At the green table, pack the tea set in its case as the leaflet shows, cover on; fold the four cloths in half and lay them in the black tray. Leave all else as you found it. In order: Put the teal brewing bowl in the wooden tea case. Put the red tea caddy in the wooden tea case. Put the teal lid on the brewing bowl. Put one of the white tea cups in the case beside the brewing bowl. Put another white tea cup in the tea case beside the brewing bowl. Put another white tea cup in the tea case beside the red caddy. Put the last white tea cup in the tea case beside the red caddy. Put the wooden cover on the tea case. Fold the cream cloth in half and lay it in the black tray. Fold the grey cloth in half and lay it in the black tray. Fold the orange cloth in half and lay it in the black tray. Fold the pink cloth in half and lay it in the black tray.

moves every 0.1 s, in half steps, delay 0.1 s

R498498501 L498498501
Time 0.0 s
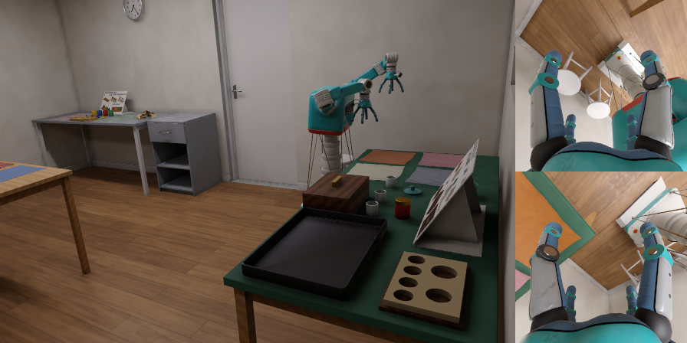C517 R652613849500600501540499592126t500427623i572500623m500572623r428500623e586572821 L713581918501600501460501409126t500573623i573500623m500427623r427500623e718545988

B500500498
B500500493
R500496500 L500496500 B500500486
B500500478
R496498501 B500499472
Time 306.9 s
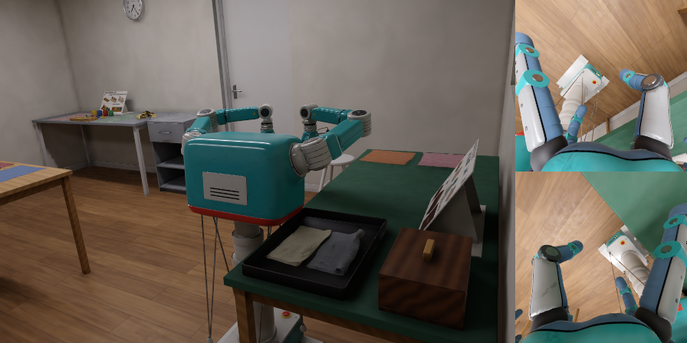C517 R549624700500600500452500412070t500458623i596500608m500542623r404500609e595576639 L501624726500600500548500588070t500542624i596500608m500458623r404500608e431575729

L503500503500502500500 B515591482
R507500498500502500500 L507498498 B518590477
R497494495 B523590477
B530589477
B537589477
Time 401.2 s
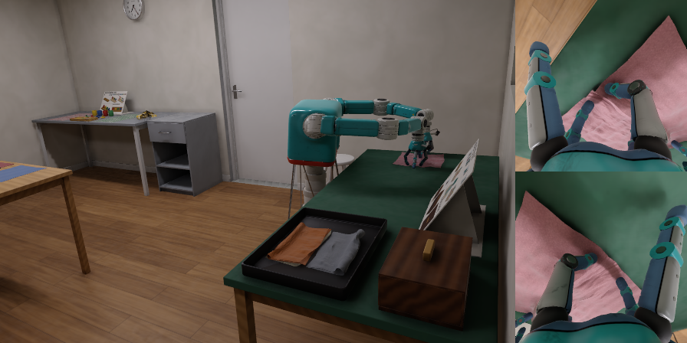C517 R692655741500600500412500548043t500485622i595500610m500542623r405500609e639594691 L719656787500600500587500451025t500515620i585500617m500477620r415500617e676594846

Rt500506497i493500505m500486498r505500504 Lt500497500i496500502m500504500r505500503
Ri494500505m500488499r505500504 Lt500497500r503500502
Rt500503499i494500504m500490499r505500504 Lt500497500i496500502m500504499
Rt500503500i494500504m500492499r506500504 Lt500497500i496500502m500504499
Rt500503500m500493499r506500504 Lt500497500m500504499
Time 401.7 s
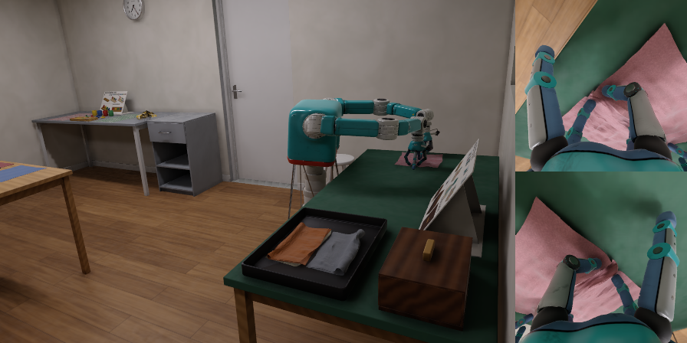C517 R692655741500600500412500548025t500492619i587500616m500531621r412500615e639595691 L719656787500600500587500451017t500511620i580500620m500480620r419500620e676594846

Rt500503500i495500503m500494500r506500504 Lt500497499i497500501m500504499r499500499
Rt500503500i496500502r506500503 Lt500497499
Rt500503500i496500502m500496500r505500503 Li498500501m500503500
Rt500503500i497500502m500496499r504500502 Lt500498500r502500501
Rt500503500i497500502m500495499r504500502 Lt500498500m500502500r503500502
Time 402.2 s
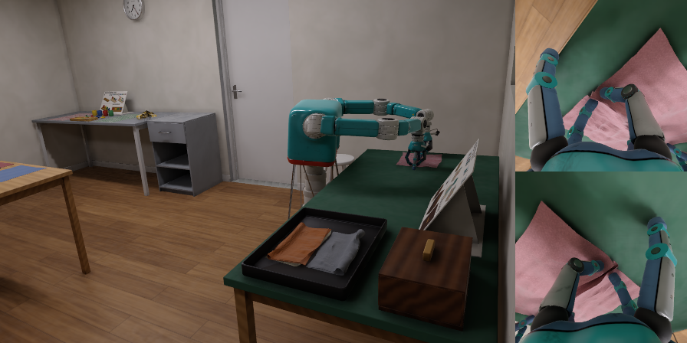C517 R692656741500600500412500548014t500498619i580500620m500525620r420500620e639595691 L719656787500600500587500451009t500507619i576500622m500485620r419500619e676594846

Ri498500501 Lt500498500m500503499
Rt500502500i500500499m500495500 Lt500498500m500503499r502500501
Rt500502500i501500499r502500501 Lt500498500m500503499r500500499
Ri499500500m500495499 Lt500498500r499500499
Rt500503500i497500501 Lt500498500m500503500r501500500
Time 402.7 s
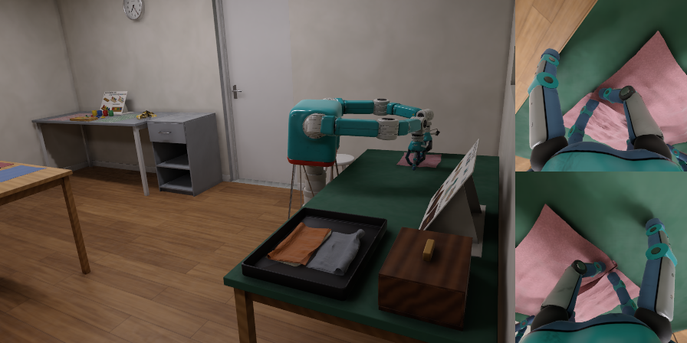C517 R692656741500600500412500548008t500501619i577500621m500522620r424500622e639595691 L719656787500600500587500451004t500504620i575500622m500487619r421500620e676594846

Rt500503499m500495499 Lt500498499r503500501
Rm500495499 Lt500497499m500503499
Rt500498501i501500500m500497500r499500499 Lt500501501i502500499m500500499r501500500
Rt500481505i509500496m500506502r491500495 Lt500516504i510500494m500488503r492500496
Rt500464505i515500491m500517503r484500490 Lt500531504i512500494m500475504r484500491
Rt500465502i512500493m500521502r485500491 Lt500532502i518500488m500472503r485500491
Rt500465501i511500492m500522502r489500492 Lt500534500i512500491m500475501r489500492
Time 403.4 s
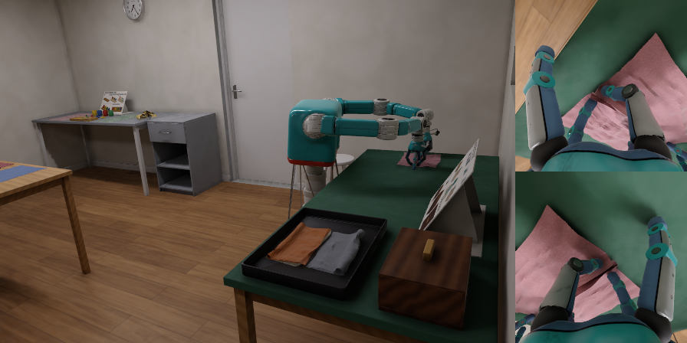C517 R692655741500600500412500548022t500489622i583500618m500524621r416500618e639595691 L719656787500600500587500451022t500514622i583500618m500479622r416500618e676594846

Rt500470498i509500493m500520501r493500494 Lt500527499i508500493m500480500r494500495
Rt500477497i506500495m500520501 Lt500520498i506500495m500483500
Rt500487498m500520501r498500498 Lm500485500r497500497
Rt500504501m500520501r498500498 Lt500500501i503500497m500496501
Rt500505503m500507502r496500497 Lt500487501i500500499m500514499r500500499
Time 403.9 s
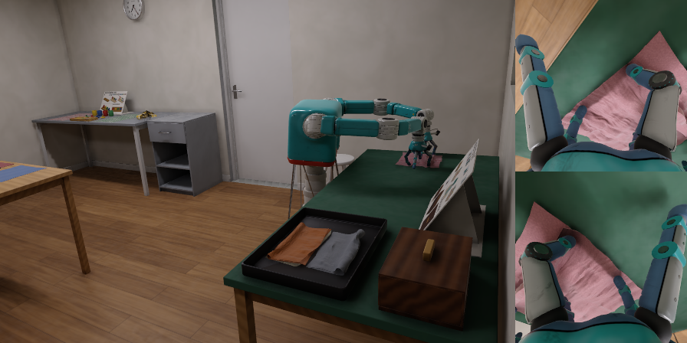C517 R692655741500600500413500549080t500446621i596500609m500539622r408500612e639594691 L719656787500600500587500451084t500553621i595500609m500456622r405500610e676594846

Rt500511502i499500501m500491500r497500497 Lt500475499i497500502m500530493r502500501
Rt500515499i496500503m500479496r499500499 Lt500466493i496500503m500542483r503500503
Rt500519497i494500505m500474493r503500502 Lt500474493i496500503m500532486r504500503
Rt500513498m500480496r504500503 Lt500512503i508500493m500476507r493500494
Ri495500504m500492499r504500503 Lr493500494
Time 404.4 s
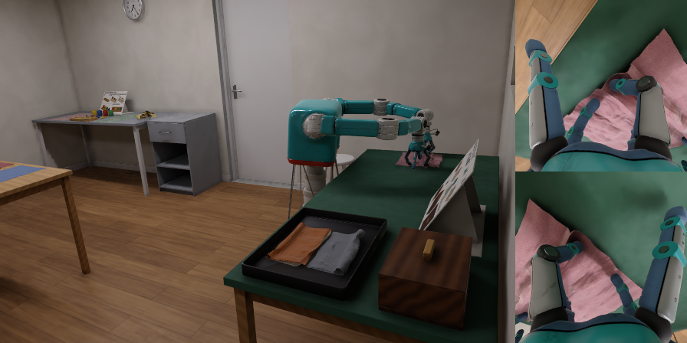C517 R692656741500600500412500548050t500461622i593500611m500525619r410500614e639595691 L719656787500600500587500451015t500521617i588500616m500493611r411500614e676594846

Rt500505500i495500504m500500503r502500502 Lm500467510r494500495
Rt500502501i494500504m500502503 Lt500514502i503500497m500483502
Rt500501501i497500502m500503503r498500499 Lt500509500i502500498m500487500
Ri500500499r496500497 Lt500508499i502500498m500489500
Ri501500499r496500497 Lt500508499i502500498m500491500
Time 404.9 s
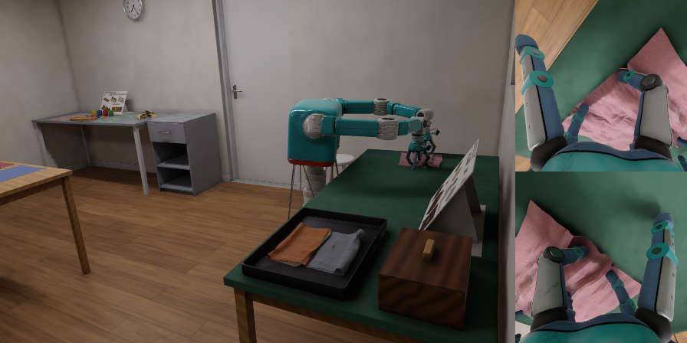C517 R692656741501600500413501548038t500468622i585500617m500519621r414500617e639594691 L719655787500600500587500451067t500541623i594500611m500461623r404500609e676594846

Ri502500499m500502502r496500497 Lm500491501
Rt500500501i503500498m500503502r495500496 Li502500498m500491501
Ri503500497r495500496 Lt500504500i502500498m500491501
Ri503500497r495500496 Lt500503501
Ri504500497m500503501
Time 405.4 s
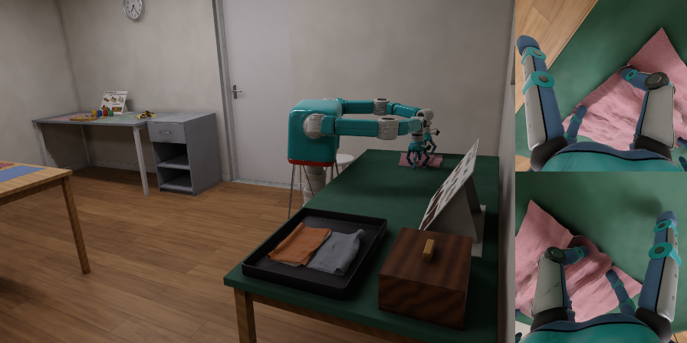C517 R692655741501600500413501548037t500468623i588500615m500519621r411500614e639594691 L719655787499600500587500451074t500544622i593500611m500458623r404500609e676594846

Li502500498
Ri503500498r498500498 Lt500502501
R498498501t500504499m500497499 L499498502
R498492501t500510497i498500502m500490496r501500500 L499488502i502500498m500495501
R498480501t500516495i495500504m500482491r502500502 L498476501
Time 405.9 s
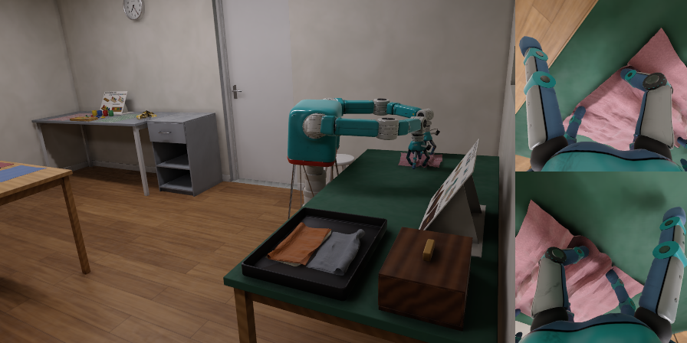C517 R692655741501600500413501548037t500468623i593500611m500519621r408500612e639594691 L719655787500600500587500451077t500544623i592500612m500454623r404500609e676594846

R498468499t500513496m500484492r503500502 L494462500t500499500i502500498m500503500
R494468500500498500500t500505499i495500504m500493498r503500502 L484464504t500497500m500506500
R484476506t500492504i507500494m500521508r493500494 L472480511
R477482510500496500500t500491505i507500494m500523509r492500494 L463492515500498500500i504500497
R477488510i504500497r493500494 L465494514
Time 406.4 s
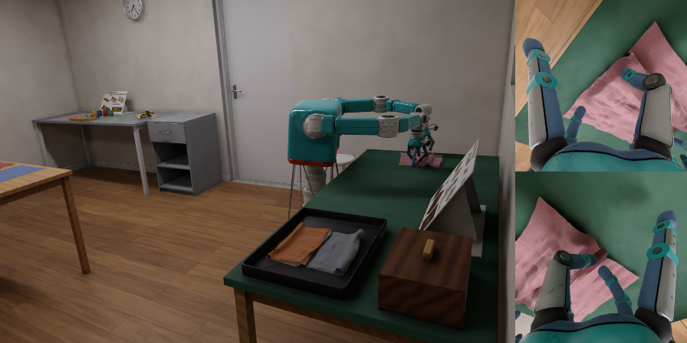C517 R690649742500600500412500547020t500479621i591500613m500512619r409500613e639591690 L715649789500600500587500451074t500543623i590500614m500456624r404500609e676590852

Ri503500497r497500497 L482496506
Ri503500497r498500498 Li503500497
Ri503500497r498500498 Li503500497
R498498501r498500498 Li503500497
R498496501r498500498 B500500500
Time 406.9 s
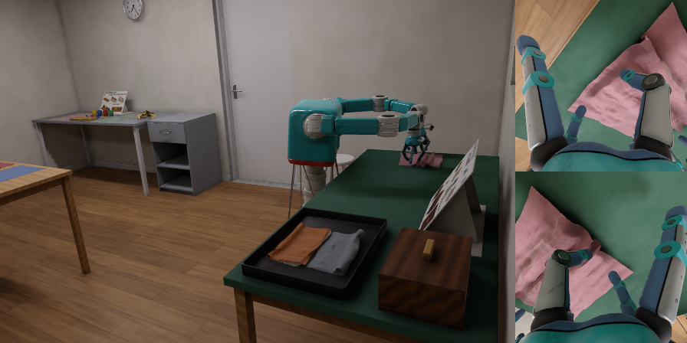C517 R688648742500600500411500546037t500474623i595500609m500525623r406500611e638591689 L712649790500600500587500451073t500543623i593500612m500456624r404500609e676590854

hold
Rr498500498
hold
hold
Rr498500498
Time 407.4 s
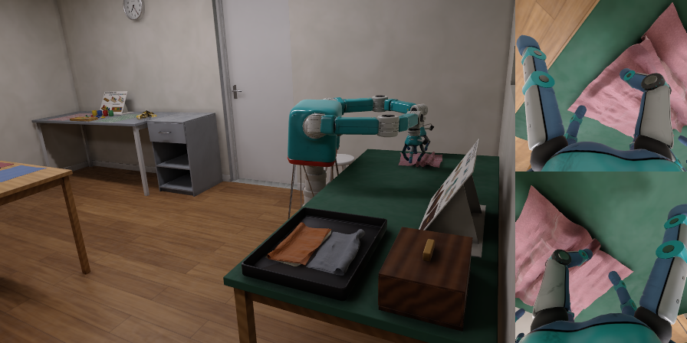C517 R688648743500600500411500546038t500474623i596500609m500525623r408500612e638591689 L712648790500600500587500451073t500543623i593500611m500456624r404500609e676590854

hold
Rr496500496
R498498499
hold
hold
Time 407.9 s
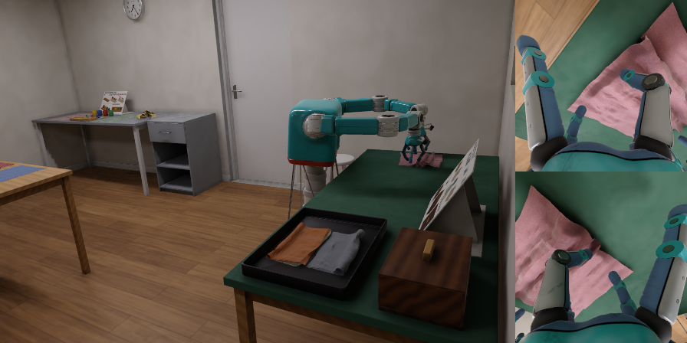C517 R688648743500600500411500546038t500474623i596500609m500525623r408500612e638591689 L712648790500600500587500451073t500543623i593500611m500456624r404500609e676590854

hold
hold
hold
hold
hold
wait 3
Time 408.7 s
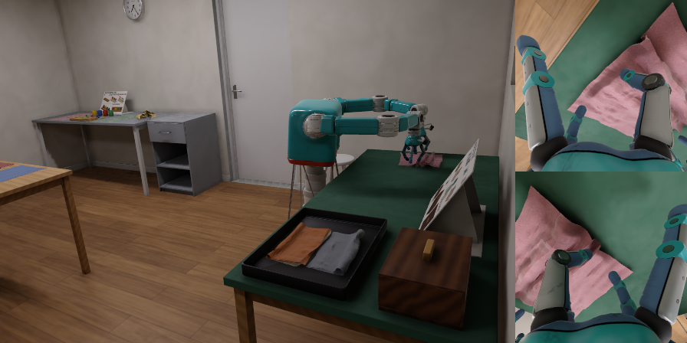C517 R688648742500600500411500546038t500474623i596500609m500525623r408500612e638591689 L712648790500600500587500451073t500543623i593500611m500456624r404500609e676590854

hold
hold
hold
hold
hold
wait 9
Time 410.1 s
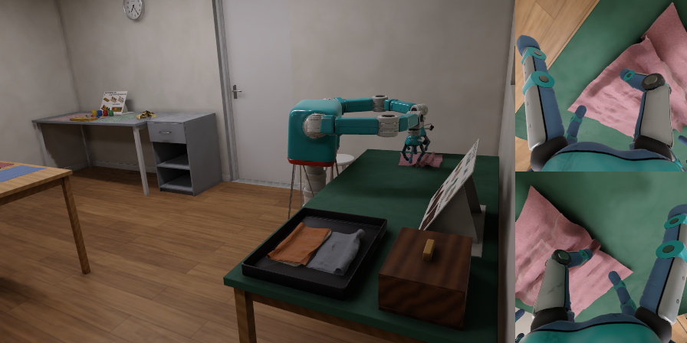C517 R688648742500600500411500546038t500474623i596500609m500525623r408500612e638591689 L712648790500600500587500451073t500543623i593500611m500456624r404500609e676590854

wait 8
R495496503 L493496502
R490496506 L486496507
R484498506 L479498509
R482498508500498500500 L475498510
R481500510 L475498510500498500500
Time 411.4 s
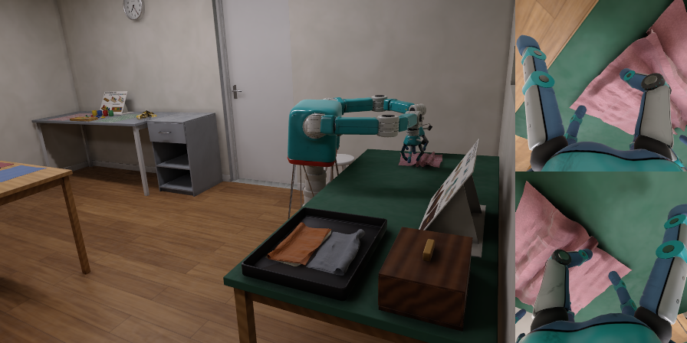C517 R685649744500600500411500546038t500474623i596500609m500525623r408500612e638591688 L708649791500600500587500451073t500543623i593500611m500456624r404500609e676590857

R481500510500498500500 L474498512
R479500509500498500500 L474500512
R481502510500498500500 L475502510500498500500
R483506508500498500500 L475504510
R486508507 L477504510
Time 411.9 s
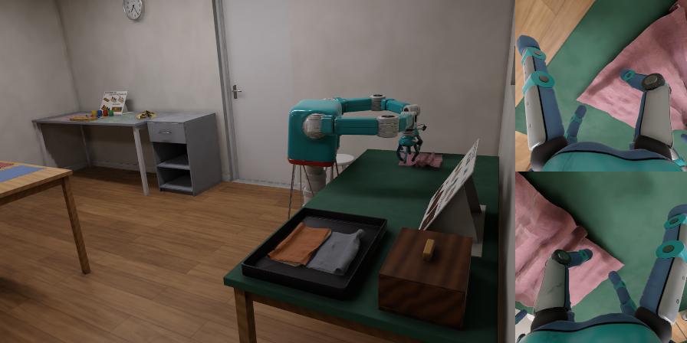C517 R681650746500600500410500544038t500474623i596500609m500525623r408500612e638591687 L702649794500600500588500453073t500543623i593500611m500456624r404500609e675590863

R488512505 L482510508
R493514504 L487518503
R498514501 L493518502500498500500
R498510499 L496512501
R498508501 L498508499
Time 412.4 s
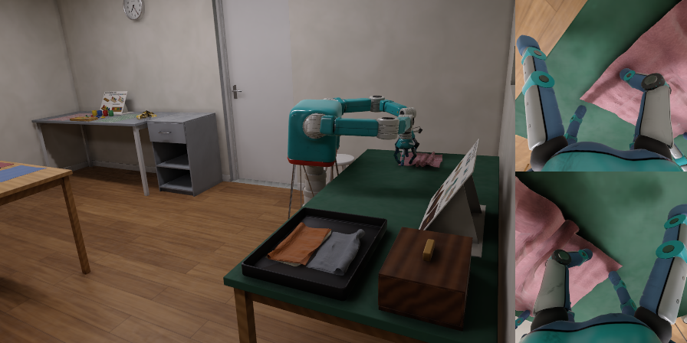C517 R679653747500600500410500544038t500474623i596500609m500525623r408500612e638593687 L699653795500600500589500454073t500543623i593500611m500456624r404500609e675592865

R498506501 L498508499
R498504499
L498500499
R493500502 L495500503
R488500507 L490500506
